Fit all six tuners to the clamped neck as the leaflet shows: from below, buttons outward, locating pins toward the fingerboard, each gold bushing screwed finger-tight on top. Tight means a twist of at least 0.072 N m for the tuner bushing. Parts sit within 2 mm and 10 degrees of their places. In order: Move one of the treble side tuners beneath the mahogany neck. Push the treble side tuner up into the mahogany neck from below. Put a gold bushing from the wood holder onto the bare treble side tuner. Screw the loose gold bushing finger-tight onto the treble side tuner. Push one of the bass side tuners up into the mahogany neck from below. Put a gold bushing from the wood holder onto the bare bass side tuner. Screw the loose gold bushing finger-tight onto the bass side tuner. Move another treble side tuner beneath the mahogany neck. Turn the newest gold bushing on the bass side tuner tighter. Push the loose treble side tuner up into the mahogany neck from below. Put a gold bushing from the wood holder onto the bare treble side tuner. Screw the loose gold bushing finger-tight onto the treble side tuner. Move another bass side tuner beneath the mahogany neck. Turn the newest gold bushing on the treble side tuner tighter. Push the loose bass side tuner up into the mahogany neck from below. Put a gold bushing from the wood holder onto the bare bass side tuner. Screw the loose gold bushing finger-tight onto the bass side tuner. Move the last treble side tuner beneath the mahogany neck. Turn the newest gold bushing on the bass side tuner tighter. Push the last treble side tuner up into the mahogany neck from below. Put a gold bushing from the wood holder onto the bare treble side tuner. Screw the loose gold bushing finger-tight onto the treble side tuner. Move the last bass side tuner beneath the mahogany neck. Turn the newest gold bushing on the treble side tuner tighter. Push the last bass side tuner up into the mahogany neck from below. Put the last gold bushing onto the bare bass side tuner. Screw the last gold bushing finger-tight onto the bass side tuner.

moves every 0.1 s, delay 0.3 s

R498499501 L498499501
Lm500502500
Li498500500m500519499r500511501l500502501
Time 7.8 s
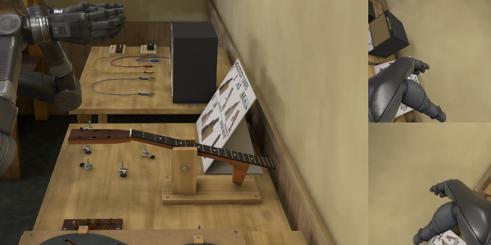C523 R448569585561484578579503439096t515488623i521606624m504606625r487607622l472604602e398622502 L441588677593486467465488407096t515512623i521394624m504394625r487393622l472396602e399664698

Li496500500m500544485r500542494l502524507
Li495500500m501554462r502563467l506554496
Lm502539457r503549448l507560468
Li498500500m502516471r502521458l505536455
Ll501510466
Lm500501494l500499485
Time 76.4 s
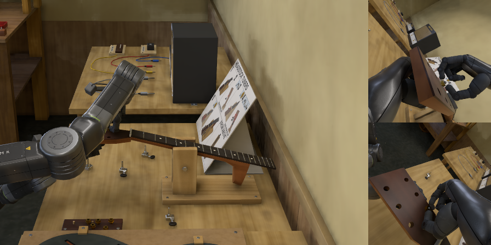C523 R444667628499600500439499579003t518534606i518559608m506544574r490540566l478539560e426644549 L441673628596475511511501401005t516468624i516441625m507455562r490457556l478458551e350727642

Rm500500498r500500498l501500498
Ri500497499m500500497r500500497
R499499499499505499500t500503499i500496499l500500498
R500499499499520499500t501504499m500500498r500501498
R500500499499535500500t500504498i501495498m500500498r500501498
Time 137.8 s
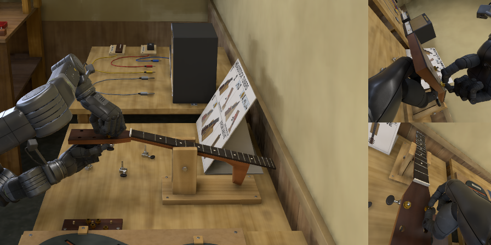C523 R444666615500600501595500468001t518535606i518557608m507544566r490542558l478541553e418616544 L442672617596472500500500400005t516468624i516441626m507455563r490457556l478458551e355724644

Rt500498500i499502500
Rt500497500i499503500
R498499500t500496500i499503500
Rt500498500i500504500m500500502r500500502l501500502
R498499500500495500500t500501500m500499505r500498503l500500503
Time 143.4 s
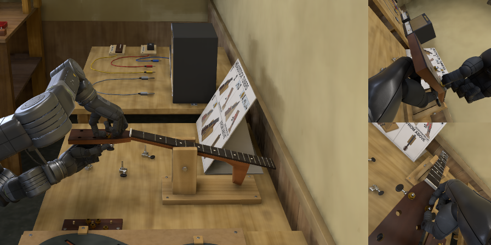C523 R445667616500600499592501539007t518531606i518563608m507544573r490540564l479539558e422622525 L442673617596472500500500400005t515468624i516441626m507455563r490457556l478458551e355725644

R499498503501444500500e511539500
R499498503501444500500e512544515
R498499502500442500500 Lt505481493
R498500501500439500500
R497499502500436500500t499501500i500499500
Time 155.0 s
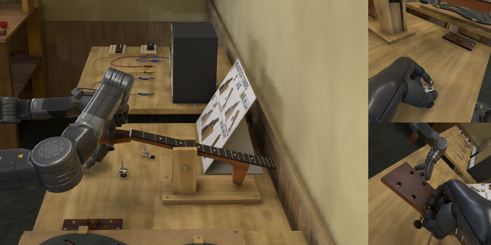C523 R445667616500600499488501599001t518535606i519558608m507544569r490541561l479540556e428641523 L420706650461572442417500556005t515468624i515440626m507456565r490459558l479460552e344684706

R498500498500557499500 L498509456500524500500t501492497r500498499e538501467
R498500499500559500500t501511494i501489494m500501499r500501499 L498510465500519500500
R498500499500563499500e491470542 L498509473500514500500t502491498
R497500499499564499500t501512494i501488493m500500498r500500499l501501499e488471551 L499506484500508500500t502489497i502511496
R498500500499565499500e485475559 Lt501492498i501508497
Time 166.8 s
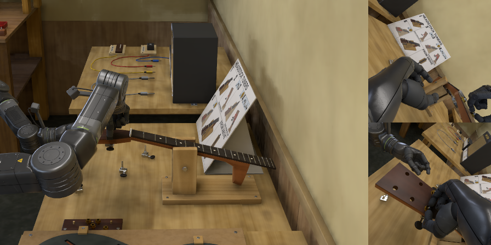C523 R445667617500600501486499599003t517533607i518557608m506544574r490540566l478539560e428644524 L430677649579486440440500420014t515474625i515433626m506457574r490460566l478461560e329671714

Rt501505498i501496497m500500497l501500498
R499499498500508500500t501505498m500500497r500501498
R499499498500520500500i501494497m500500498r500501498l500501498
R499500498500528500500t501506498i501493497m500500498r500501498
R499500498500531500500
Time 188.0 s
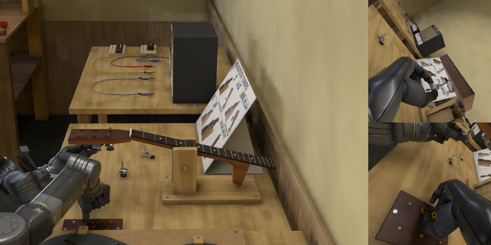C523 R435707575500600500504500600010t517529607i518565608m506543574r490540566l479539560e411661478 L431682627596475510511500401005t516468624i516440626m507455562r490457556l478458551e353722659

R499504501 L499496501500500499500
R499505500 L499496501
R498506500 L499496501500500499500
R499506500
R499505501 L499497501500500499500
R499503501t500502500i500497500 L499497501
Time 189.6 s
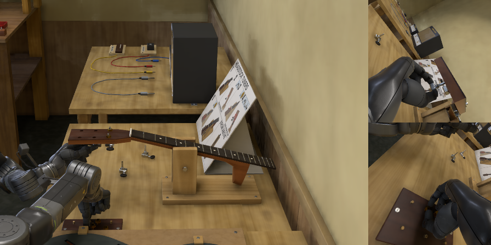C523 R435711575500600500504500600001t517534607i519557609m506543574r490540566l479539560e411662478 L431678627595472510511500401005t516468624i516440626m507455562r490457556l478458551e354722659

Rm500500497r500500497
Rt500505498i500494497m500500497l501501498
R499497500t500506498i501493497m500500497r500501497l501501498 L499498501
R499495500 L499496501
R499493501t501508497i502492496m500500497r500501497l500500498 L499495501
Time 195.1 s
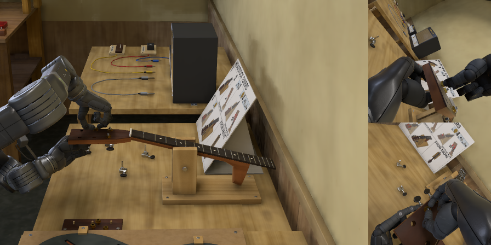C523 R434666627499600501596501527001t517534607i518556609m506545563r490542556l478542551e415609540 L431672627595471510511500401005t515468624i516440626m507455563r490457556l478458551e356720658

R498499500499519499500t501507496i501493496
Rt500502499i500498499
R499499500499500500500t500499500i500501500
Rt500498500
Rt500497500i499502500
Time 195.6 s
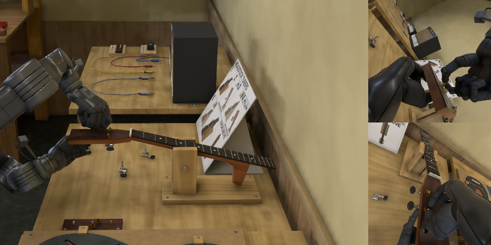C523 R434666626500600500596500470001t517534607i518556609m506545563r490542556l478542551e409607555 L431672627595471510511500401005t515468624i516440626m507455563r490457556l478458551e356720658

Rt500496500i499506500m500500502r500499501l500499501
Rt500498500i499506499m500499505r500497503
Rt501500500i500504499m500500506r500498506l501498505
Rm500500506l501499503
Rt500501500m500500505r500500503l501499505
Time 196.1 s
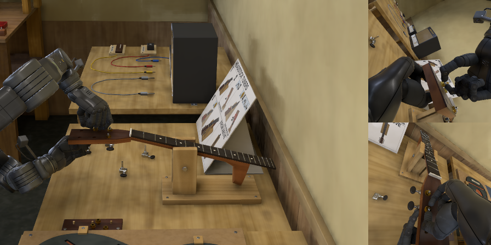C523 R434666627500600500596500471007t517530607i518561609m506545564r490542557l478541551e409607555 L431672627595471510511500401005t515468624i516441626m507455563r490457556l478458551e356720658

Ri500499500m500499504r500500502l500499504
Rm500500502r500500502l500499504
Rm500500502r500500502
Rm500500501r500500502
Rr500500502
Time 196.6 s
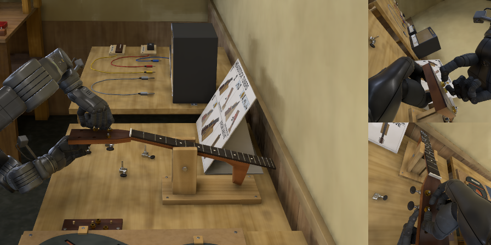C523 R434666626500600500596500471007t517531607i518563608m506544573r490540563l478539558e409607555 L431672627595471510511500401005t515468624i516441626m507455563r490457556l478458551e356720658

hold
R499499499501487500500
R499499500501464500500e512501467
R500499499500444500500
R500499500500436500500e523517444
R500499500500437500500
R500499501501439500500e521532456
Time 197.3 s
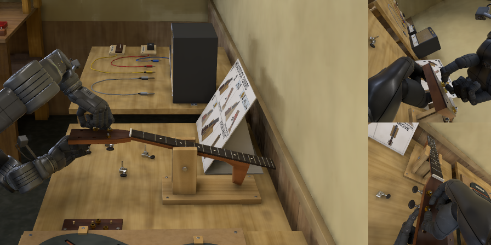C523 R434666627500600500599500489006t517532607i518562608m506544574r490540566l478539560e411607550 L431672628595471510510500401005t515468624i516441626m507455563r490457556l478458551e356720658

R499499501501441500500 Lt507480493i502517493
R500499501501445500500
R500499502501446500500
R499499502501447500500
R498500502500446500500
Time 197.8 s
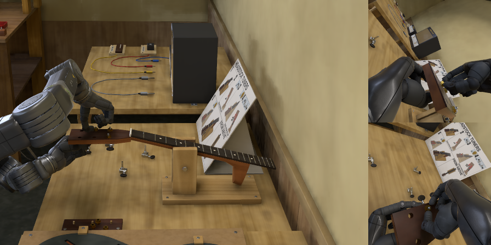C523 R434666627500600499553501585006t517531607i518562608m506544574r490540566l478539560e423622527 L431672627595471510511500401005t515468624i516440626m507455563r490457556l478458551e356720658

R498500502500444500500
R498500502500440500500
R497499502500436500500t500504500i500496500
R496499501500434500500t500505500i500495500e488503567
R496499501500443500500i500495500e482495563
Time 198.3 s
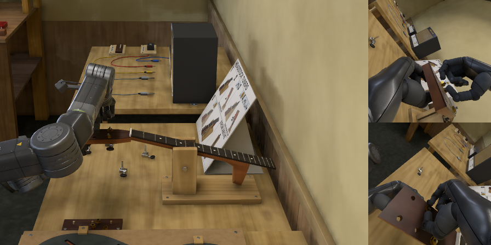C523 R434666627500600499476501597006t517531607i518562608m506544574r490540566l478539560e427637532 L431672627595471510511500401005t515468624i515440626m507455563r490457556l478458551e356720658

R497499500500466500500t500499499i500499499
Rt501502498i501497498m500500499r500501499l501501499
Ri501496498m500500498r500501498l501501498
R499499499499509498500m500500497
R500499499499531499500t500504498r500500498l500500498
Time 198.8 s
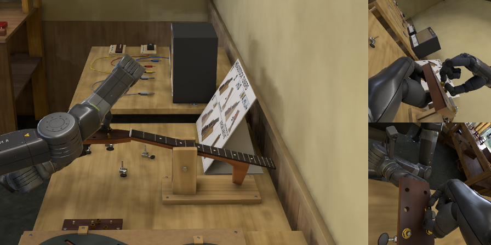C523 R433666628499600501407498538002t517534606i518558608m506544574r490540566l478539559e422640558 L431672627595471510511500401005t515468624i516440625m507455563r490457556l478458551e356720658

R501499499500553499500t500505498i500495498m500500498r500500498e516502441
R501499498500564500500t500506498i501495498m500500498r500500498l500500498
R500499498501564500500t500506497i501494497m500500498
R500499498501560500500t500507497i501493496r500501498e497474452
R499499498501556500500i501492496m500500499
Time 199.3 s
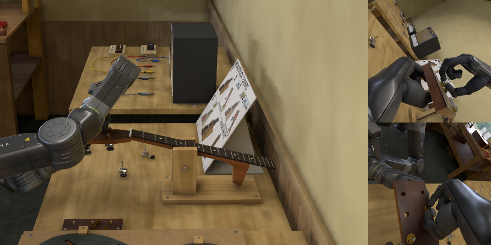C523 R434667628500600500426501567001t518534606i518557607m506544571r490541563l479540557e426641547 L431672627595471510511500401005t515468624i515440625m507455563r490457556l478458551e356720658

R499499498501554500500t501508496m500500499l500501499
R499499498501554500500i502491495m500500499e485459491
R499499498501553500500
R499499498500553499500t501509495i502490494m500500499r500500499l500500499
R498499498500555499500e481464528
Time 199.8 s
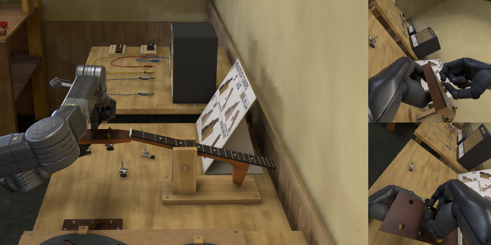C523 R434666627500600499515501599001t518535606i518558608m507544568r490541561l479540555e425628527 L431672627595471510511500401005t515468624i515440625m507455563r490457556l478458551e356720658

R498499499499559499500t500510494i502488493m500500498r500500498
R498499499499563500500e476471551
R498499499500565500500t501512494i503487492l501500499
R498499498500561499500
R498499499499542499500t501513493m500501499r500501499l500501499e484497539
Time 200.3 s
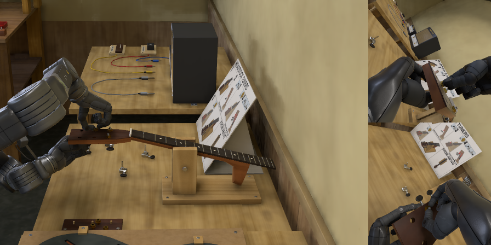C523 R434666627499600500587500549001t518535606i518558608m507544567r490541559l478541554e416610535 L431672627595471510511500401005t515468624i515440625m507455563r490457556l478458551e356720658

R499499499499519499500t501510495i502490494
Rt500504498i501496498m500499500r499500500l500499500
R499499499500499500500t500499500i500501500m500499501r500499501l500499501
R499499499t500498500i500502500
R499499499500499500500t500497500i500503500
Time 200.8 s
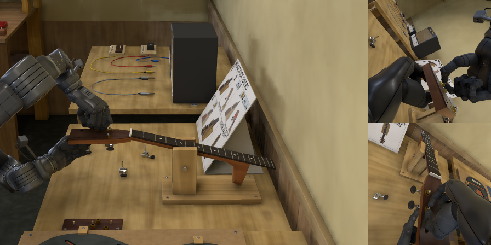C523 R433666626500600500596500470001t518535606i518557608m507545565r490542558l478541553e407605555 L431672627595471510510500401005t515468624i516440625m507455563r490457556l478458551e357720658

Rt500497500i499503500
Rt500499500i499504500m500500503r500500502l501500502
Rm500500506r500499504l500500503
R499499500500487500500i500501500m500500506r500499504l500500503
R500499501500464500500m500500504r500499505
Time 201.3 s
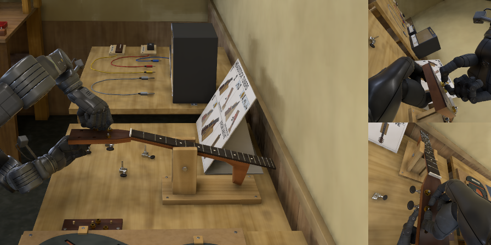C523 R434667626500600500596500471005t518532606i518560608m507544566r490541559l478540554e407605555 L431672627595471510511500401005t515468624i516440625m507455563r490457556l478458551e356720658

R500499500500444500500r500500502l500500502e521508449
R500499500501435500500m500500502r500500502
R500499501501436500500i500501500e524525447
R500499501501440500500l501499502
R499498502501444500500
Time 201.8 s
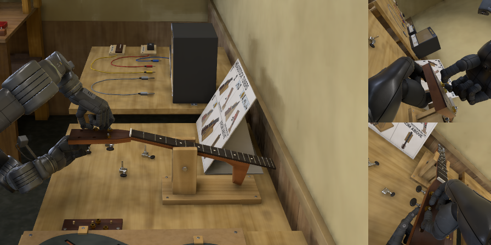C523 R434667627500600500600500510005t518532606i518561608m507543573r490540565l478540557e412606546 L431672627595471510511500401005t515468624i516440625m507455563r490457556l478458551e356720658

R499499502501446500500l501499501
R500499502501447500500e520550492
R499499502501448500500e518552505
R499500501500446500500
R498499501500445500500
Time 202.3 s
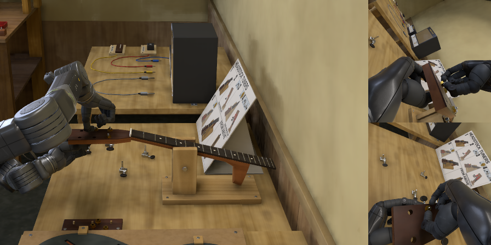C523 R434667627500600499546500589006t518532606i518562608m507543574r490540566l479539560e422621527 L431672627595471510511500401005t515468624i515440625m507455563r490457556l478458551e356720658

R497500501500441500500
R497499502500437500500t499504500i500496500
R497499502500434500500i500495500
R496499502500442500500t500504500i501495500e482494564
R496499500500463500500t500501501i500500499
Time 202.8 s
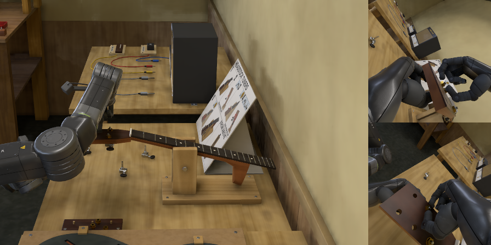C523 R434667628500600500459500591006t518532606i518562608m507543574r490540566l479539560e428640536 L431672627595471510511500401005t515468624i515440625m507455563r490457556l478458551e356720658

R497499500499485499500t501502498i501497498m500500499l500500499
Rm500500498r500501498l500500498
R499499500499507498500i501496499m500500497
R500499499500529499500t500504499r500501498l500501498
R501499499500551499500i500496499m500500498r499500498e516504443
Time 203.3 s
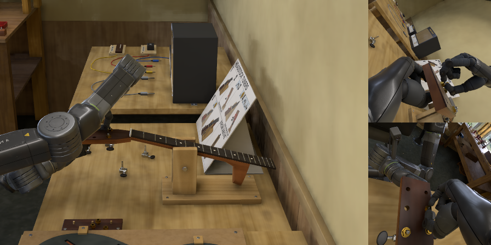C523 R433667628499600501407499538001t517535606i519558607m507543574r490540566l479539559e422640558 L431672627595471510511500401005t515468624i516440625m507455563r490457556l478458551e356720658

R501499498500563500500t500506498i500495498m500500498l500501498
R500499498500564500500i501494497r500500498
R500499498501561500500t500507497i501493497m500500498e499477451
R500499499501557500500t501507497i502492496
R499500498501554500500t501508496r500501499l500500499e489460477
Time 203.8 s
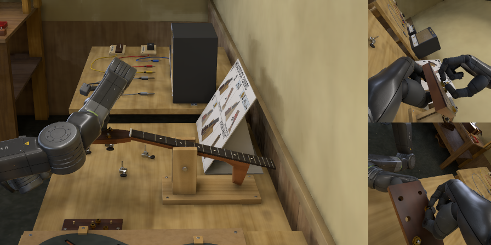C523 R434667628501600499440501580001t518535606i518558608m507543570r490541563l479540557e427641542 L431672627595471510511500401005t515468624i515440625m507455563r490457556l478458551e356720658

R499500498501554500500i502491495m500500499 Le503498501
R498500499500554500500
R498500499500555500500t501509495i501490494m500501499r500500499l501500499
R498500499499556499500e481462529
R498500499499559499500t500511494i501489493m500500499r500500498
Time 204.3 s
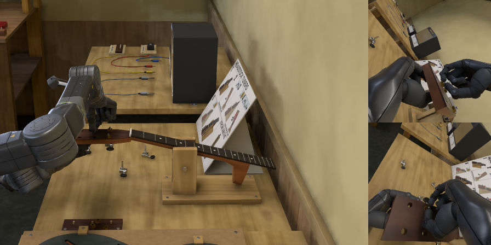C523 R434666627500600500531500595000t518535606i520558608m507544568r490542561l478540555e424626526 L431672627595471510511500401005t515468624i515440625m507455563r490457556l478458551e356720658

R498500499499563499500
R498499499499566499500t501512494i502488493m500500498l500501499e477481558
R498499499499563499500i503487492
R498499499499542499500t502513493r499501499
R499499499499520499500t501510495i502489494
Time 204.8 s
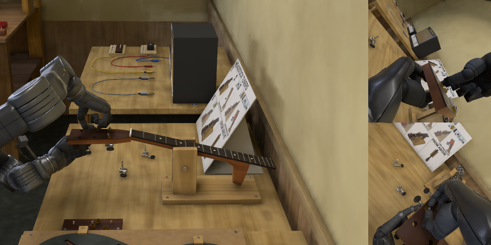C523 R434667627499600501595501530001t517535606i518557608m507544567r490542559l479540554e416610540 L431672627595471510511500401005t515468624i515440625m507455563r490457556l478458551e357720659

Rt501504498i501496498r500499500
Rt500499500i500501500r501499501
Ri500502500
Rt500498500i500503500
Rt500497501i499503500
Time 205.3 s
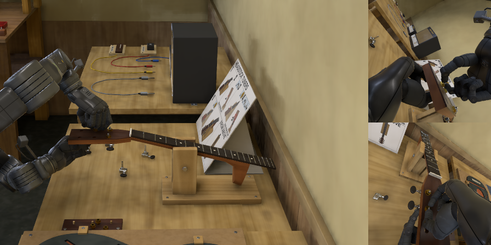C523 R433667626500600501596500471001t517535606i518557608m507544565r490542558l478541553e409607555 L431672627595471510511500401005t515468624i516440625m507455563r490457556l478458551e357720659

Rt500496501
R498499500t500499500i500503500m500500503r500500502l500499502
Ri500502500m500499506r499500503l500500503
Rm500500506r499500503
R498499500m499500505r499500503l500500502
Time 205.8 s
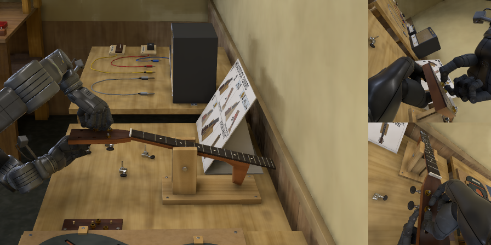C523 R434667626500600500596500471006t517531607i518561608m507544565r491541559l479541553e409607555 L431672627595471510511500401005t515468624i516440625m507455563r490457556l478458551e357720659

Rr500500502
Rr500500502l500500502
Rm500500501r500500502l500500501
hold
Rm500500501r500499501l500499501
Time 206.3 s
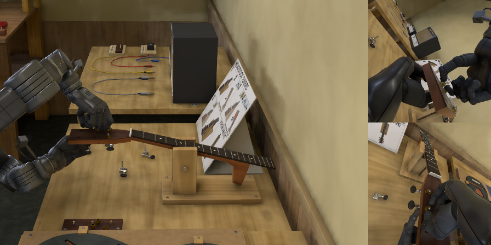C523 R433667626500600500596500471007t517531606i518563608m506544573r490541564l478541557e409607555 L431672627595471510511500401005t515468624i516440625m507455563r490457556l478458551e357720659

R499499500500486500500r500499501
R500499500500463500500e511500468
R501498500500444500500l501499501
R501498500500437500500
R500500501500437500500e523527449
R500499501501439500500
